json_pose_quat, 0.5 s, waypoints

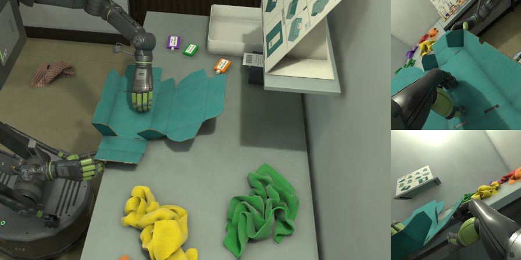R 401 -221 811, 74 66 -14, 64 -62 46, 41, tips 15 19 125, 21 75 125, 4 75 125, -12 74 121, -28 78 109. L 503 48 817, 3 -1 -100, 0 100 -1, 56, tips 12 -12 124, 21 -83 126, 4 -83 125, -12 -86 122, -28 -88 109. Base. Camera 746 -1184 2028, -2 68 -74, 100 7 4
{"right": {"position": [0.401, -0.221, 0.811], "rotation": [0.081, -0.620, -0.430, -0.651], "gripper": 0.041, "thumb": [0.015, 0.019, 0.125], "index": [0.021, 0.075, 0.125], "middle": [0.004, 0.075, 0.125], "ring": [-0.012, 0.074, 0.121], "little": [-0.028, 0.078, 0.109]}, "left": {"position": [0.503, 0.048, 0.817], "rotation": [0.013, 0.002, 1.000, -0.003], "gripper": 0.056, "thumb": [0.012, -0.012, 0.124], "index": [0.021, -0.083, 0.126], "middle": [0.004, -0.083, 0.125], "ring": [-0.012, -0.086, 0.122], "little": [-0.028, -0.088, 0.109]}, "base": [0.000, 0.000, 0.000]}

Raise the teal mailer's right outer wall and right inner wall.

{"right": {"position": [0.421, -0.217, 0.841], "rotation": [-0.063, -0.531, -0.513, -0.671], "thumb": [0.015, 0.019, 0.124], "ring": [-0.012, 0.076, 0.122]}, "left": {"position": [0.499, 0.053, 0.798], "rotation": [0.006, -0.002, 1.000, 0.001], "gripper": 0.073, "thumb": [0.024, 0.000, 0.124], "index": [0.020, -0.090, 0.126], "middle": [0.004, -0.085, 0.125], "little": [-0.027, -0.089, 0.109]}}
